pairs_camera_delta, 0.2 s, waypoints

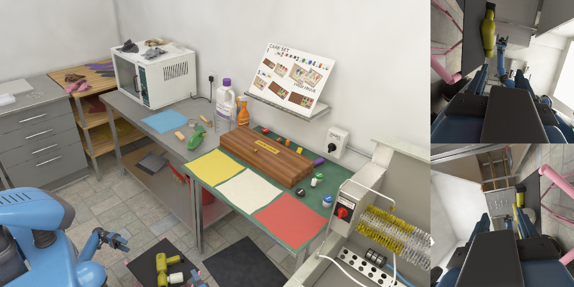R -119 731 1709, -46 -49 74, 0 83 55, 60. L -540 622 1874, 90 24 -37, 0 -83 -55, 60. Base. Camera 1949, 0 -83 -56

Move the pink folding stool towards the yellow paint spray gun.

R: position x=+0 y=+17 z=+11 rotation rx=-0.2 ry=-0.2 rz=-0.3 | L: position x=+0 y=+17 z=+11 rotation rx=+0.3 ry=-0.2 rz=+0.5 | base forward=+0 left=-1 turn_left=+0.0
